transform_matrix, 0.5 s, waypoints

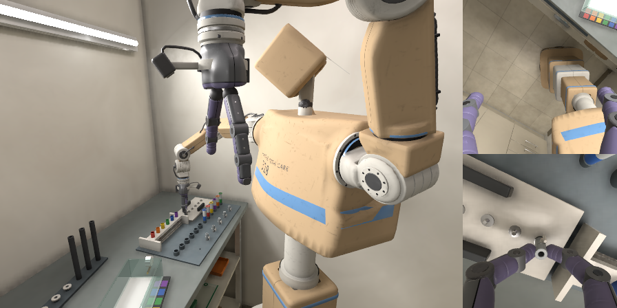R 281 -595 56, 1 3 -100, 30 95 3, 8, tips 0 -11 144, 0 13 146. L 328 243 554, 0 0 -100, 0 -100 0, 126, tips 0 75 146, 0 -74 147. Base. Camera 430 564 646, -32 -91 -25, -94 33 -1
right matrix: -0.955 0.298 0.012 0.281 0.298 0.954 0.032 -0.595 -0.002 0.034 -0.999 0.056; gripper: 0.008; thumb: 0.000 -0.011 0.144; index: 0.000 0.013 0.146
left matrix: 1.000 0.000 -0.002 0.328 0.000 -1.000 0.000 0.243 -0.002 0.000 -1.000 0.554; gripper: 0.126; thumb: 0.000 0.075 0.146; index: 0.000 -0.074 0.147
base: 0.000 0.000 0.000

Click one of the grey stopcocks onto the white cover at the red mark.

right matrix: -0.955 0.298 0.013 0.279 0.298 0.954 0.031 -0.588 -0.003 0.033 -0.999 0.086; gripper: 0.022; thumb: 0.000 -0.020 0.145; index: 0.000 0.020 0.146
left matrix: 1.000 0.000 -0.003 0.328 0.000 -1.000 0.001 0.244 -0.003 -0.001 -1.000 0.554
